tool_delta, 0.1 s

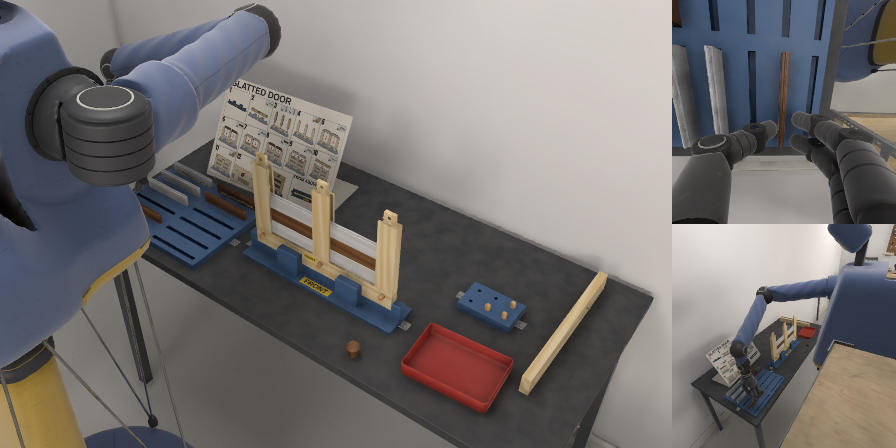R -551 1256 1660, -5 100 -6, -60 -8 -79, 16, tips 0 -20 177, 15 19 178, -15 19 178. Base. Camera 1331, 0 64 77, 100 0 0

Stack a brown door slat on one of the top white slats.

R499500504500500500499t500500500i500500500m500499500 B500500500
